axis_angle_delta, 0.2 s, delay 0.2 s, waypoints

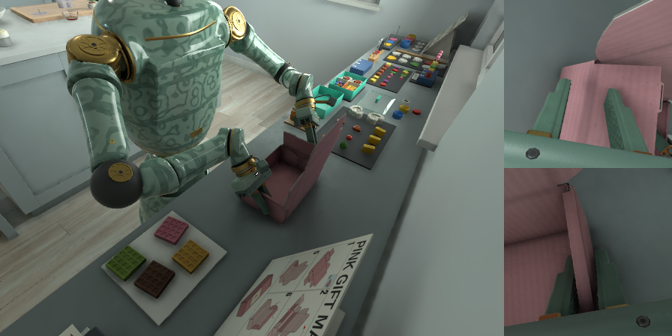R 531 -105 810, 66 1 -75, 0 -100 -1, 15. L 535 146 876, 62 -45 -64, 0 -82 58, 35. Base. Camera 732 -547 1389, -38 63 -67, 81 58 8

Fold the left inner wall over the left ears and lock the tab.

right position: 0.2 0.0 -0.9; rotation: 0.06 -0.99 -0.08 2.1
left position: 0.1 -2.6 -1.2; rotation: 0.15 -0.82 0.55 4.5
base: 0.0 0.0 0.0
